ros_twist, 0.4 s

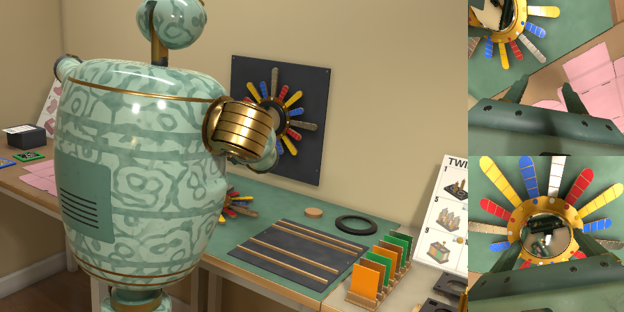R 443 142 33, 0 0 -100, -84 -55 0, 104. L 413 327 128, 0 1 -100, -72 69 0, 67. Base. Camera -727 -812 667, 76 56 -31, 60 -80 5

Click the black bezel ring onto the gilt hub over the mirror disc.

right_twist: {linear: {x: 0.021, y: -0.047, z: 0.043}, angular: {x: 0.00, y: 0.00, z: 0.00}}
right_gripper: {position: 0.064}
left_twist: {linear: {x: 0.000, y: 0.000, z: 0.000}, angular: {x: 0.00, y: 0.00, z: 0.00}}
left_gripper: {position: 0.067}
cmd_vel: {linear: {x: 0.000, y: 0.000}, angular: {z: 0.000}}
